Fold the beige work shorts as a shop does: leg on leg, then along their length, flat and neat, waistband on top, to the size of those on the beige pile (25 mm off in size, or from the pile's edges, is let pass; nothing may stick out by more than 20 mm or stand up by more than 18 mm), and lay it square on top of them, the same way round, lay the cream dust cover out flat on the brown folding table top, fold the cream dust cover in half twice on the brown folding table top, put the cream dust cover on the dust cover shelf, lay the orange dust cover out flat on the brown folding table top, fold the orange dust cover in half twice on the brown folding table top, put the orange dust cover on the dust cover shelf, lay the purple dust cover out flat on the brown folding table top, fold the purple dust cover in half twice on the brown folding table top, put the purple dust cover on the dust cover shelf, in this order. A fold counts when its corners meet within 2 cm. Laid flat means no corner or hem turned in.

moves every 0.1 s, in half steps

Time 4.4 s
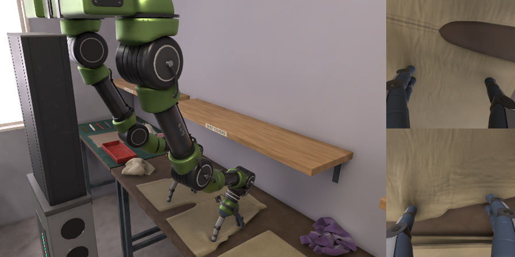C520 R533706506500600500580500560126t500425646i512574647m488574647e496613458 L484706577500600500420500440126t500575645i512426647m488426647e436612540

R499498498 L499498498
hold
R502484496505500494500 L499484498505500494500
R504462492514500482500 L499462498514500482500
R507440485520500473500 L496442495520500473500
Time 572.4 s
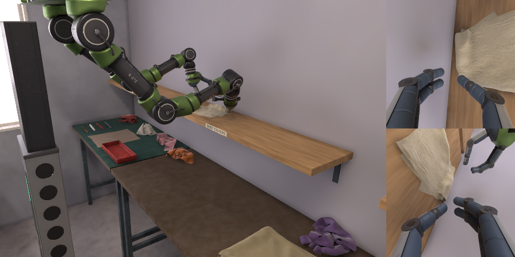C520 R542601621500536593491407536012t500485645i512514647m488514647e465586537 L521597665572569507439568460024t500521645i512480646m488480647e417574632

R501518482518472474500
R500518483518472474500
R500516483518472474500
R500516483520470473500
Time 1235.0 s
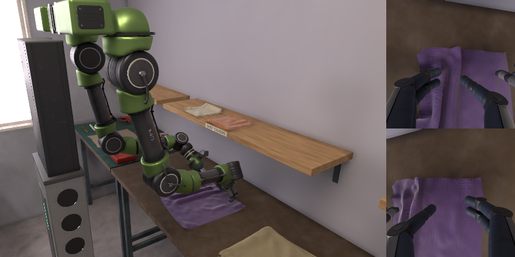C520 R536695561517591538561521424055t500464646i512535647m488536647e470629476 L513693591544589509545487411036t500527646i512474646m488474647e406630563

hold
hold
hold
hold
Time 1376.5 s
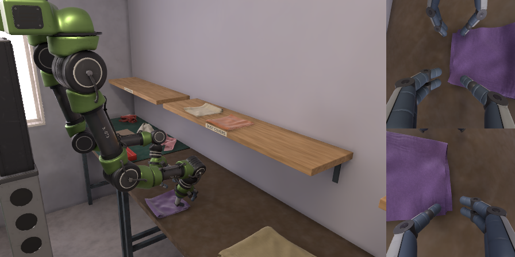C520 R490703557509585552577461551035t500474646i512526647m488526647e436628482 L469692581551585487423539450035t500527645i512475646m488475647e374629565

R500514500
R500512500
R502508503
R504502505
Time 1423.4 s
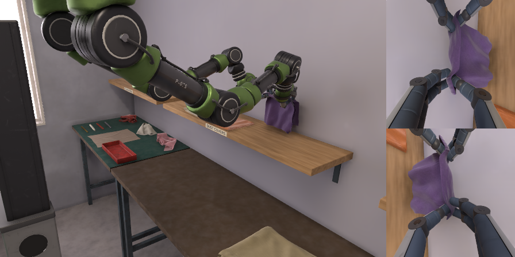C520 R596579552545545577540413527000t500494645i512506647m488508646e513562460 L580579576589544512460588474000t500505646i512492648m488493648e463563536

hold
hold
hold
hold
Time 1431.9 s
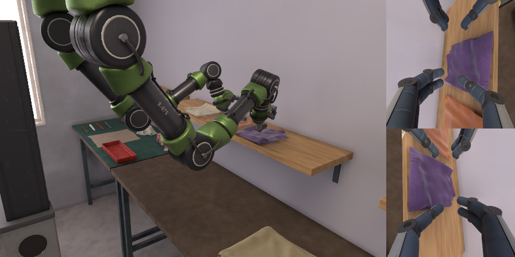C520 R571595530541553574548418532025t500478646i512520647m488520646e496587445 L554594555584553509452582469025t500522645i512479646m488480646e444587524

R570460546 L568460547
R580464553 L580466553
R589470559 L589470559
R589474559 L588474560
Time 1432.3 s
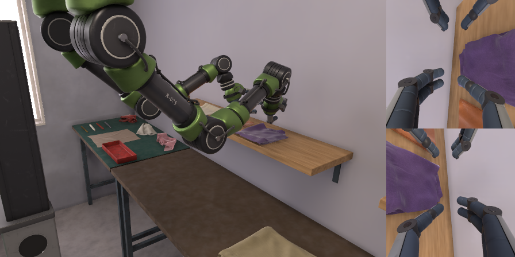C520 R583589538541552575547417531025t500478646i512520647m488520646e505577452 L567589563585552509453583469025t500522645i512479646m488480646e454577530

R566482543 L564480545
hold
L510492507502498499500
hold
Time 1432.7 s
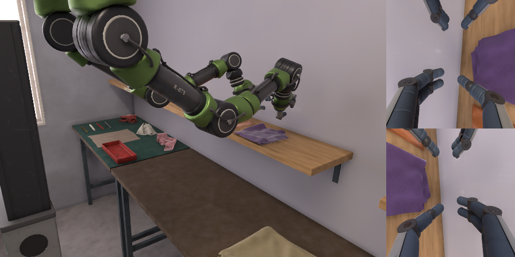C520 R592588544541552575547418531025t500479646i512520647m488520646e511569456 L575587569585552509453583469025t500522645i512479646m488480646e460568533

hold
hold
hold
hold
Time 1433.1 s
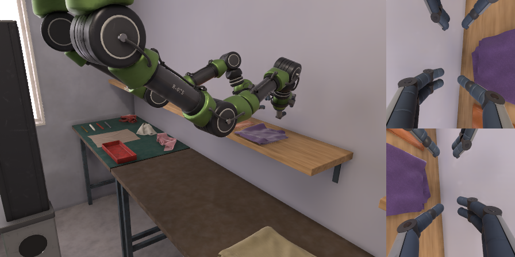C520 R592587544542552575547417531025t500479646i512520647m488520646e511568456 L575586569585551510454583469025t500522645i512479646m488480646e460568533

R501500502 L500500500
R501500502 L501500502
hold
hold
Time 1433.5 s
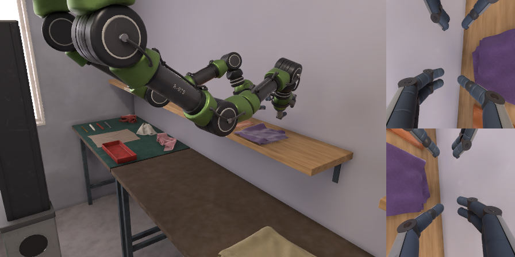C520 R592587544542552575547417531025t500479646i512520647m488520646e512568456 L576587569585551510453583469025t500522645i512479646m488480646e460567533

hold
R504502495502492489500t500502500i500497500m500499500
R510508490503482480500t500506500i500494500m500495500
R517512485503476473500
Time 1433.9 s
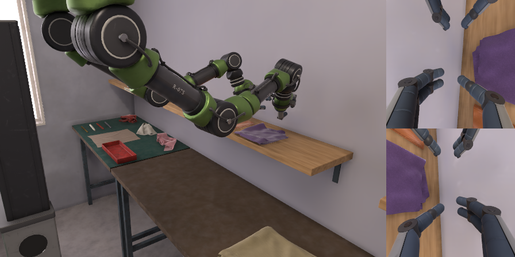C520 R593588544541550576543415532021t500481646i512518647m488519647e511569455 L576587569585551510454583469025t500522645i512479646m488480646e461567533

R520512483503472470500m500495500
R521514482504472468500t500504499i500497499m500498500
R520514483504472468500t500501500i500499500m500498500
R518514484504472468500m500499500
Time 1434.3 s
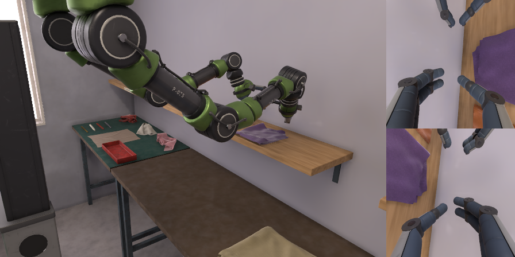C520 R597590542536542583523409535012t500486645i512514647m488515646e512571452 L576587569585551510453583469025t500522645i512479646m488480646e461567533

R518512484504472468500
R518514484504470468500
R519514486504470468500
R521514485504472468500
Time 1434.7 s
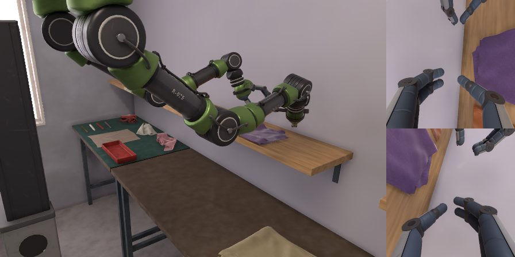C520 R600592540529534589501407536012t500485646i512514647m488514646e512572449 L576587569585551510453583469025t500522645i512479646m488480646e461567533

R521512485504472468500
R515514489504472468500
R509518496504472468500
R506522501504472468500
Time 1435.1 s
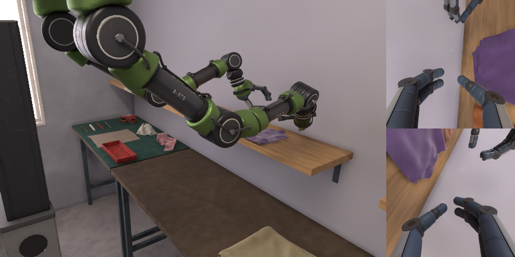C520 R603595539520528594480408532012t500485646i512514647m488514646e514572447 L576587569585552510453583469025t500522645i512479646m488480646e461567533

R505522504504472468500
R506522505504472468500
R506522505504472468500
R506522505504472468500
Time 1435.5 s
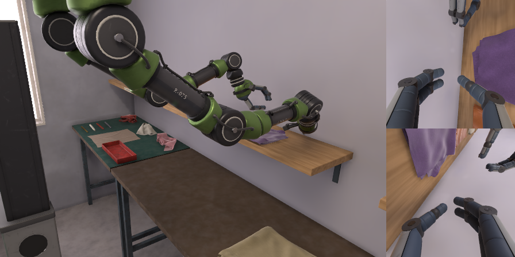C520 R604598540509524597459412525012t500485646i512514647m488514646e516571446 L576587569585551510453583469025t500522645i512479646m488480646e461567533

R506522505504472468500
R505522506504472468500
R504522505504472468500
R504522505502472469500
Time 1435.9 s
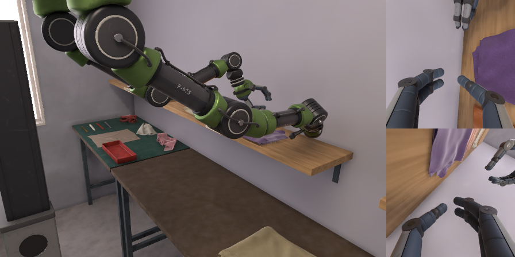C520 R605602541498521598441421516012t500485646i512514647m488514646e520565447 L576587569585551510453583469025t500522645i512479646m488480646e460567533

R501520502502474472500
R499514498501482477500
hold
hold
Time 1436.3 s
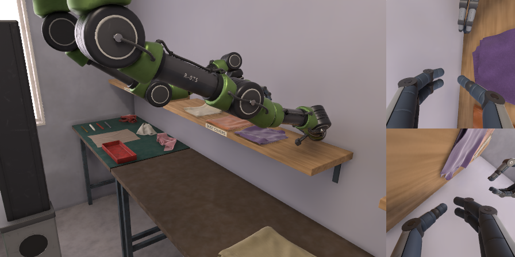C520 R606606542489521597430429507012t500485646i512514647m488514646e527552449 L576587569585552510453583469025t500522645i512479646m488480646e460567533

hold
hold
hold
R489486495499508513500t500496500i500504500m500504500
